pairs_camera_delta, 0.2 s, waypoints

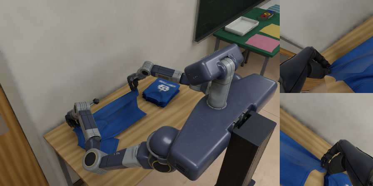R -44 -28 1662, 2 76 65, -71 -45 55, 1, tips 15 35 125, 22 50 125, 6 51 126, -12 47 122, -28 49 110. L -344 171 1440, 2 75 66, 71 46 -54, 0, tips 15 -38 126, 19 -53 126, 4 -52 126, -12 -47 122, -28 -49 110. Base. Camera 1244, -3 -76 -65

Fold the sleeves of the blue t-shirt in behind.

R: position x=+25 y=+32 z=-5 rotation rx=+3.8 ry=-2.9 rz=+2.8 grip=-1 thumb thumb_x=+3 thumb_y=+34 thumb_z=-16 index index_x=-3 index_y=-18 index_z=-9 middle middle_x=-1 middle_y=-10 middle_z=-5 ring ring_x=+0 ring_y=+1 ring_z=+0 little little_x=+0 little_y=+0 little_z=+0 | L: position x=+23 y=+32 z=-3 rotation rx=+3.7 ry=-2.6 rz=+2.9 grip=-1 thumb thumb_x=+4 thumb_y=-36 thumb_z=-17 index index_x=+0 index_y=+21 index_z=-9 middle middle_x=+1 middle_y=+9 middle_z=-5 ring ring_x=+0 ring_y=-1 ring_z=+0 little little_x=+0 little_y=+0 little_z=+0 | base forward=+0 left=+0 turn_left=+0.0
